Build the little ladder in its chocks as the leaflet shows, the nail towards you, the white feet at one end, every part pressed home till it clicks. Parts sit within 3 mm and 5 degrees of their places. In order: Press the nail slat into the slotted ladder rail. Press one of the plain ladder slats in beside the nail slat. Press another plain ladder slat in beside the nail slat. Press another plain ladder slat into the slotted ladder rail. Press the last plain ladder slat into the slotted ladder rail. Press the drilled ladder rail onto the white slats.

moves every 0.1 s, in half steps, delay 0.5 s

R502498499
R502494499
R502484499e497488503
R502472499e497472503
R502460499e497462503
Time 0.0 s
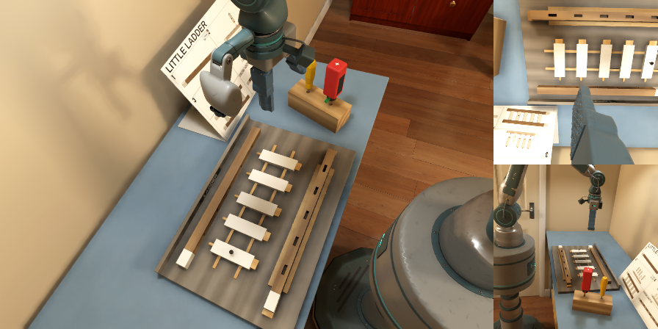C558 R497613354500600500434500425090e566507305

R502450499e498460501
R502444499e500458500
R502450499e498458501
R502458499e495460503
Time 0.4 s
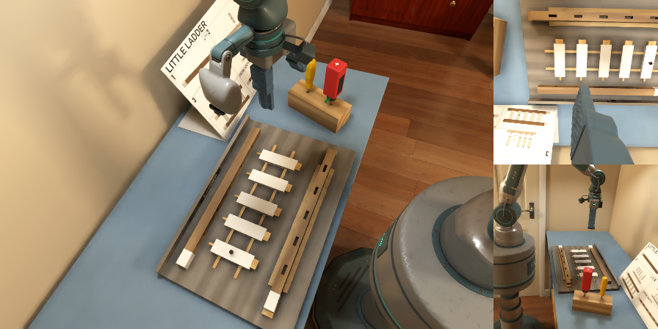C558 R497610353500600500434500425090e566504305

R500460500e495462503
R500458500e497462503
R502456499e498460501
R502456499e498460501
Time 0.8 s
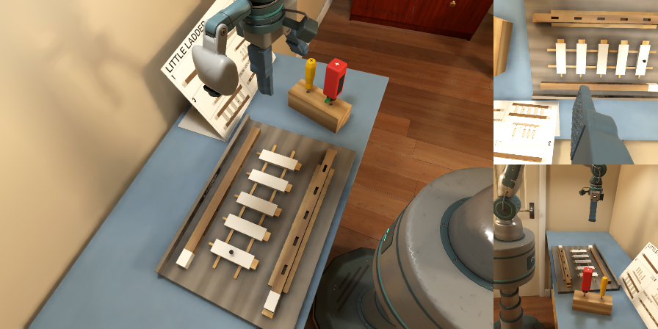C558 R497599353500600500434500425090e567494305

R502458499e497460503
R502460499e497460503
R502458499e497460503
R502456499e498460501
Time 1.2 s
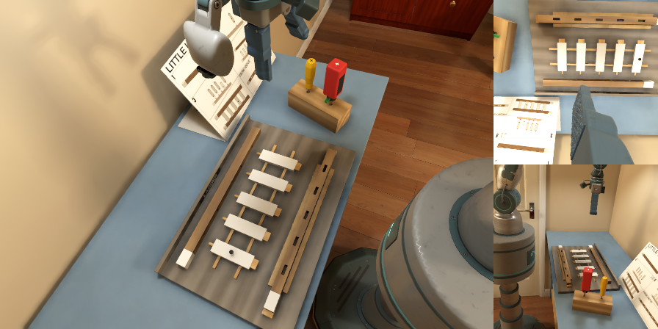C558 R497591354500600500434500425090e567486305

R502460499e497460503
R502468499e493462504
R502482499e492474506
hold
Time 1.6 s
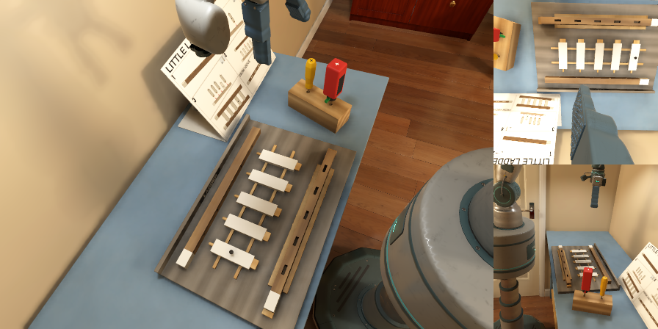C558 R497582354500600500434500425090e567477305

hold
hold
R502494499
hold
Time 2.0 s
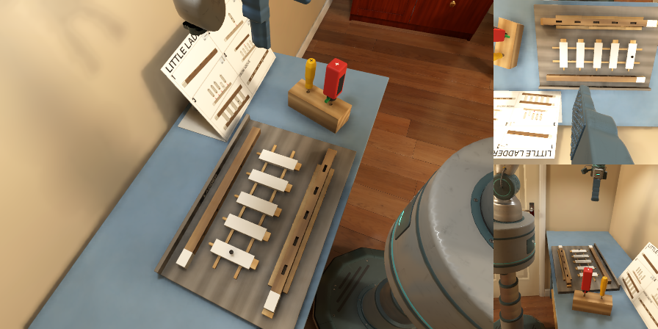C558 R497575354500600500434500425090e566469305

B497499500
B485497500
B470494500
B458492499
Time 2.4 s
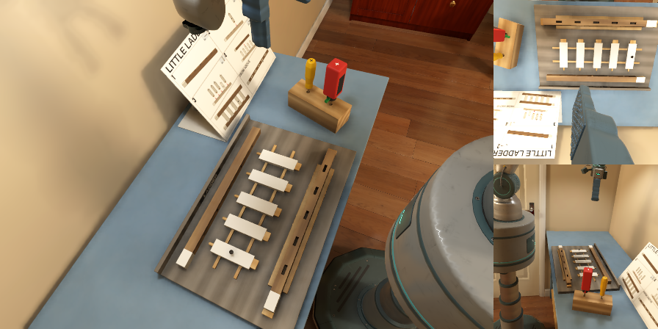C558 R497575354500600500434500425090e566469305

B454492499
B459493500
B471494500
B487497500
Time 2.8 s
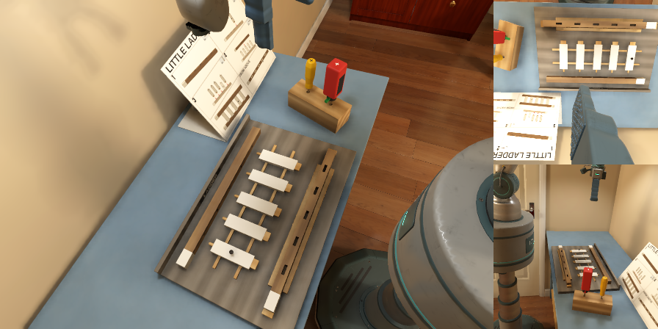C558 R501576351501600500434500425090e572468301

hold
hold
hold
hold
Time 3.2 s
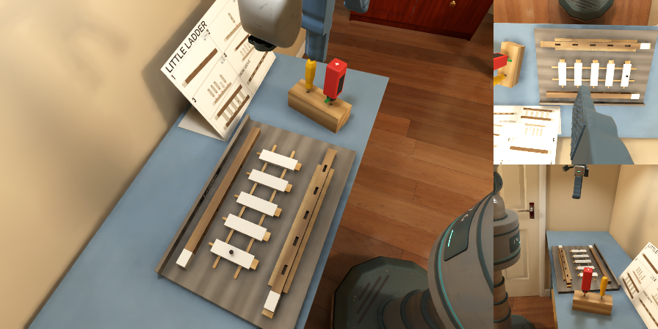C558 R518575341500600500434500425090e586469293

hold
hold
hold
R493518490495498495500
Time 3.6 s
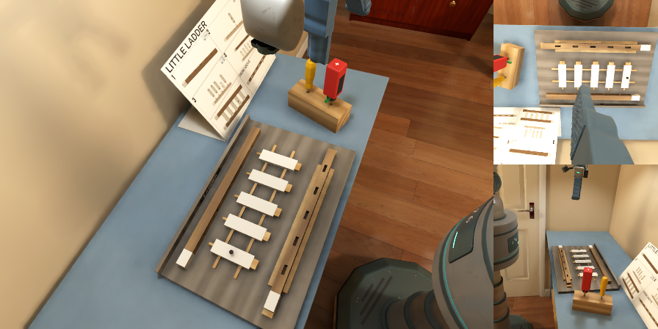C558 R517576342500600500434500425090e587469293

R486540477493496490494
R474562468488494484500
R468574460485492481490
R465582455485492481500
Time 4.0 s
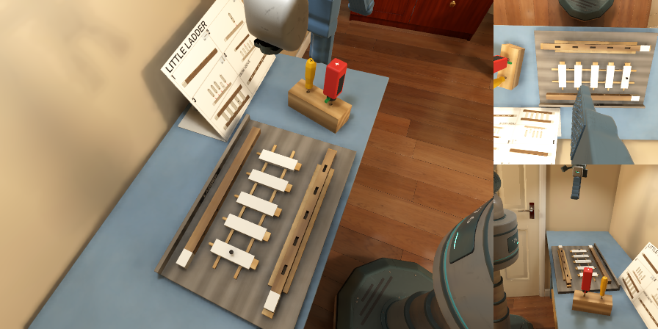C558 R518575341500600500434500425090e587469293

R465584455485492481496
R467582455486492482500
R466582457488492484496
R466584457488494484500
